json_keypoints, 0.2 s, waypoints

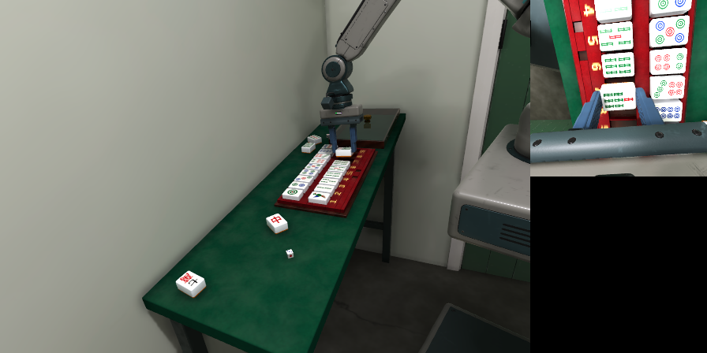R 527 -44 59, -12 9 -99, 95 29 -9, 45. Camera 53 693 421, 68 -59 -44, -70 -70 -14
{"arm": {"points": [541.1, -55.5, 177.4, 495.7, -53.8, 61.7, 557.6, -35.0, 55.9]}}

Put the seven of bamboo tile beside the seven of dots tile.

{"arm": {"points": [540.6, -54.5, 168.0, 499.3, -51.5, 51.9, 552.8, -35.2, 46.9]}}
